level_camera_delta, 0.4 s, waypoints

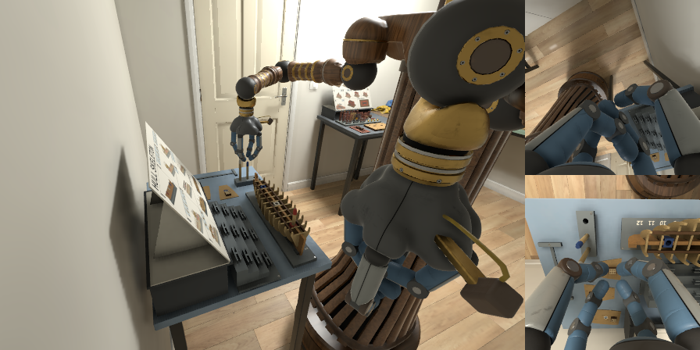R -53 461 995, 0 100 -1, -37 -1 -93, 24, tips 0 -22 179, 22 0 179, 0 22 179, -22 0 179. L 161 288 213, 1 100 0, -73 1 -68, 5, tips 0 17 168, -25 0 113, -1 -7 177, 15 0 151. Base. Camera 645, 2 49 87, 100 -4 0

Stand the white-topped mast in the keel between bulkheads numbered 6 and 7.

R468512559501500501501t500500500i500500500m500500500r499500500 L500500500500500500501t500501502i499500501m500499499r502500498 B500500500
